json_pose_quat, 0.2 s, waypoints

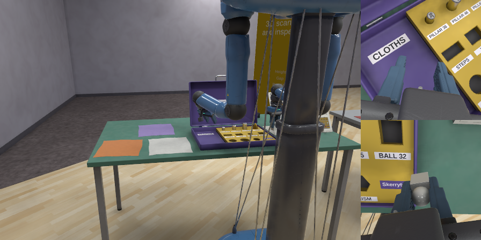R 379 -176 100, 0 -1 -100, 20 -98 1, 25. L 459 207 131, 45 -46 -76, -72 -70 0, 43. Base. Camera -1026 626 594, 95 -14 -29, -15 -99 -1
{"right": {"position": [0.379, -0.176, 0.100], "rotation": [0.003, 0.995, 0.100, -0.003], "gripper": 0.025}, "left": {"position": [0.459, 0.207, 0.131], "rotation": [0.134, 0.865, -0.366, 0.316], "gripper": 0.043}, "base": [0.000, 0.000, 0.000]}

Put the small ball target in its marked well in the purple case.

{"right": {"position": [0.398, -0.138, 0.101], "rotation": [0.001, 0.998, 0.066, 0.001], "gripper": 0.000}}
